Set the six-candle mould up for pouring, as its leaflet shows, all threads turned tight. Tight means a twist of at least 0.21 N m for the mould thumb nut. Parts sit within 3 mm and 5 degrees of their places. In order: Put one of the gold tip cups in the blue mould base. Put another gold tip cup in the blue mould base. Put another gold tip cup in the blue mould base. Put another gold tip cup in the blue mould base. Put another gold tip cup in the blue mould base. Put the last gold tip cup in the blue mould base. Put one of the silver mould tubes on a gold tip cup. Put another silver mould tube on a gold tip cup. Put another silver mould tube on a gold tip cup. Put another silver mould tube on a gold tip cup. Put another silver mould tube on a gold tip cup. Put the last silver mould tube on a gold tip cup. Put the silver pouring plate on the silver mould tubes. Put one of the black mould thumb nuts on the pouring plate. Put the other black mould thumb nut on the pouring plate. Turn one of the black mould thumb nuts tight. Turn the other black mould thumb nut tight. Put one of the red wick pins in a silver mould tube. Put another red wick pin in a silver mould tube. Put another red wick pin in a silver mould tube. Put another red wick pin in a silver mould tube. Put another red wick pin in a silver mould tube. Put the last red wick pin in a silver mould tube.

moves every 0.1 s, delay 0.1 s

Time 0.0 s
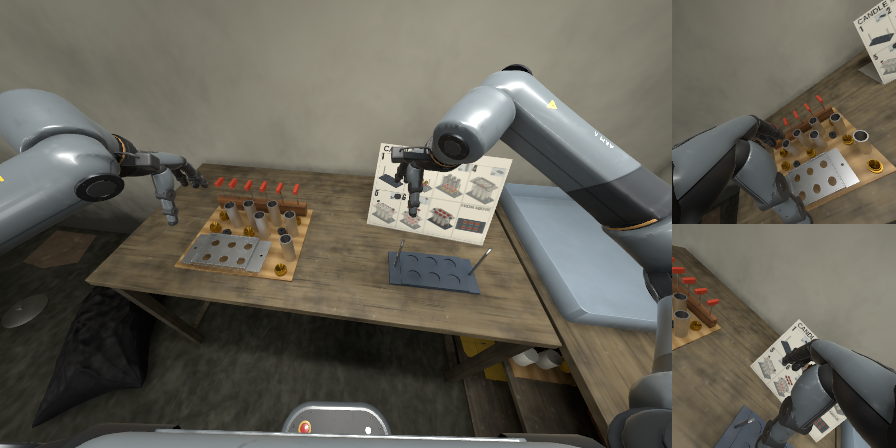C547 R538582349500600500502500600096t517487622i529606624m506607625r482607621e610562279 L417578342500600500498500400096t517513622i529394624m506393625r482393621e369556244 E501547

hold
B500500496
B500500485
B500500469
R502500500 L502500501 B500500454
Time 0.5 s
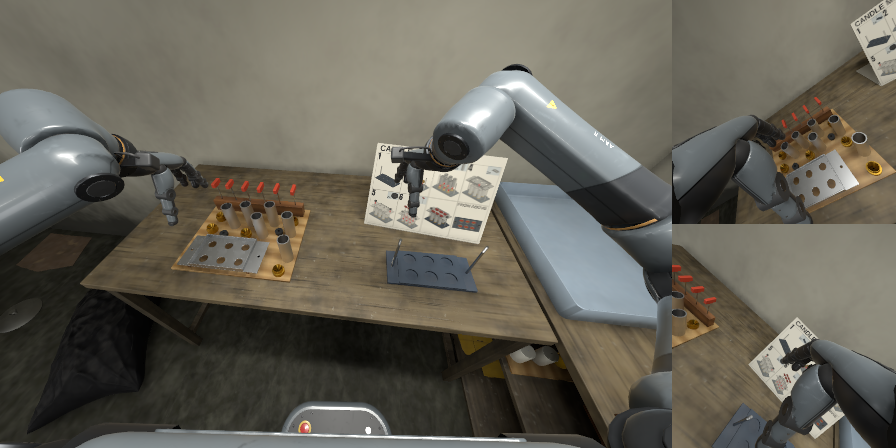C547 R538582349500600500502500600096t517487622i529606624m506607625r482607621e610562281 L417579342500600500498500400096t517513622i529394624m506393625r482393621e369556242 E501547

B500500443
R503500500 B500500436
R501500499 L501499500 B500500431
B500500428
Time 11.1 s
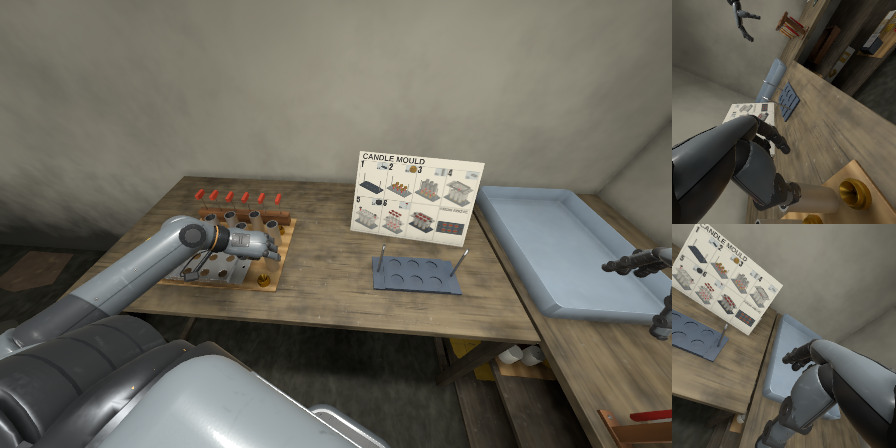C545 R622588294500600500532500595096t517487622i529606623m506607625r482607621e616554181 L447631347514590542401513504027t517483623i526424625m506456575r487460567e383585250 E527545

L481536488506515502500
L485532491504511502500
L491524496
L496515499
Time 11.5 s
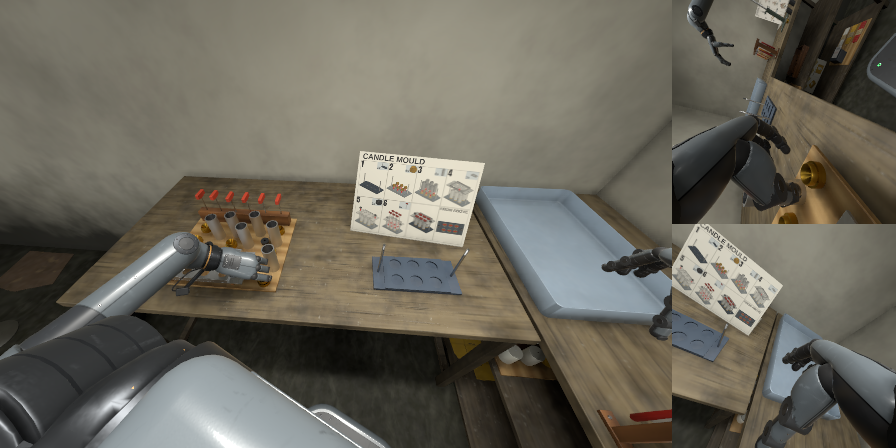C545 R622588294500600500532500595096t517487622i529606623m506607625r482607621e616554181 L440646343520587546403510524027t517483623i526424625m506456575r487460567e385588246 E527545

hold
hold
hold
hold
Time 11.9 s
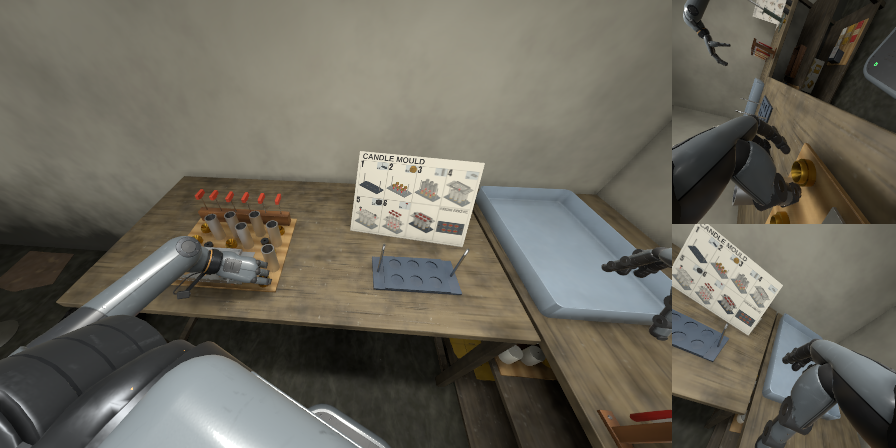C545 R622588294500600500532500595096t517487622i529606623m506607625r482607621e616554181 L439648343520587546403510524027t517483623i526424625m506456575r487460567e386589246 E527545

L500506502
L501511503
L501511504
L501508504501500500500
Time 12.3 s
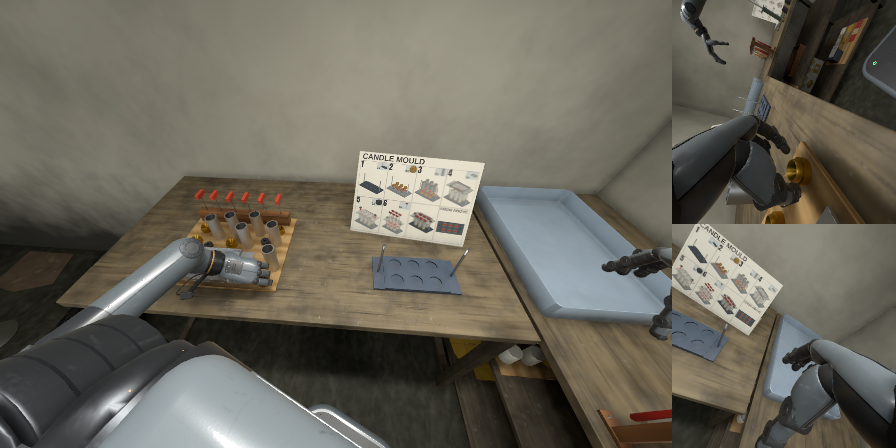C545 R622588294500600500532500595096t517487622i529606623m506607625r482607621e616554181 L440651344520587545403510524027t517483623i526424625m506456575r487460567e386590247 E527545

L501504502
hold
L500500500
hold
Lt500497500i500503500
Lt500495500i499505500
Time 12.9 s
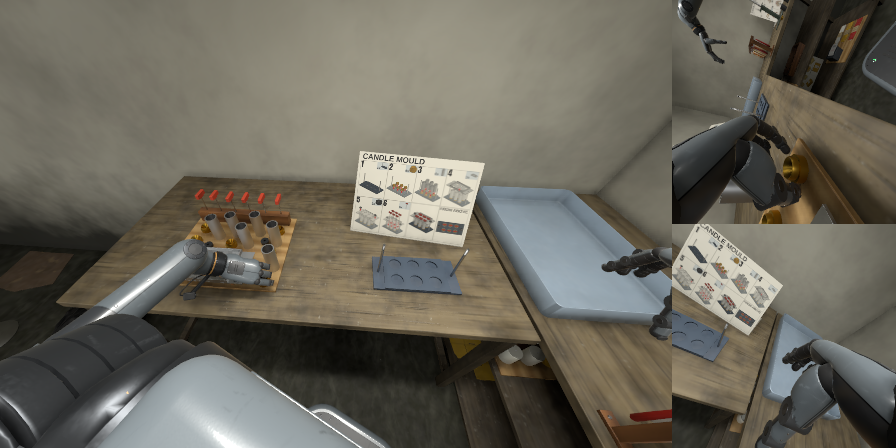C545 R622588294500600500532500595096t517487622i529606623m506607625r482607621e616554181 L440653345520586546403510524027t517483623i526424625m506456575r487460567e387592248 E527545

Lt500495500i500505500
Lt500496500i500505500
Lt500496500i500506500
Lt500496500
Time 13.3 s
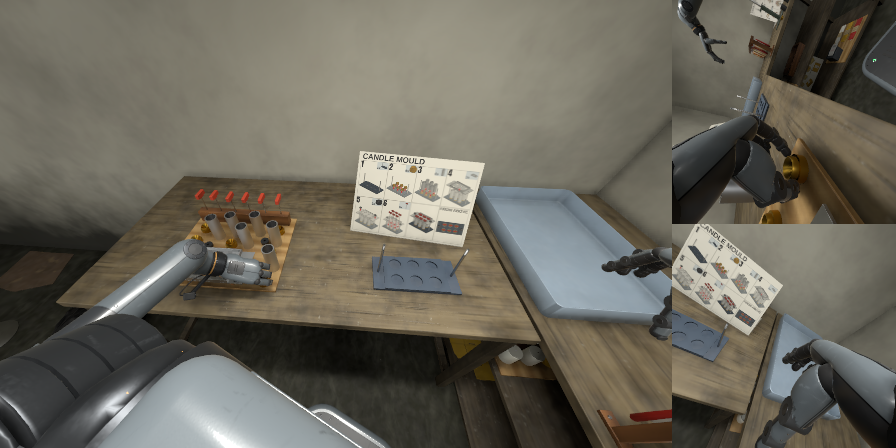C545 R622588294500600500532500595096t517487622i529606623m506607625r482607621e616554181 L440653345520586546403510524019t517478624i526430625m506456575r487460567e387592248 E527545

Lt500496500i500506500
Lt500498500i500504499
Lt501490498i499512497m500500497r500500498
Lt502482495i499518493r500500497
L500499500t502479494i498520493m500500497
